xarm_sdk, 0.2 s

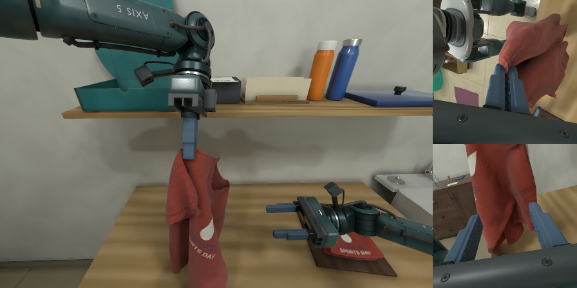R 396 -146 1078, 4 100 -8, 100 -4 1, 60. L 381 50 1286, -45 4 -89, 89 -7 -45, 3. Base. Head 0 28. Camera 121 0 1443, 88 0 -47, 0 -100 0
right.set_servo_cartesian([396.0, -145.6, 1077.5, 176.4, -85.2, 91.6])
right.set_gripper_position(463)
left.set_servo_cartesian([381.2, 49.6, 1286.1, -153.3, 0.0, 85.6])
left.set_gripper_position(24)
base.move(0.0, 0.0, 0.0)
head.move(0.1, 28.1)

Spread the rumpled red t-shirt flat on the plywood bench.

right.set_servo_cartesian([413.8, -143.6, 1076.5, 176.4, -85.2, 95.6])
left.set_servo_cartesian([381.1, 52.1, 1287.1, -153.3, 0.0, 80.6])
left.set_gripper_position(44)
base.move(0.1, 0.0, 0.0)
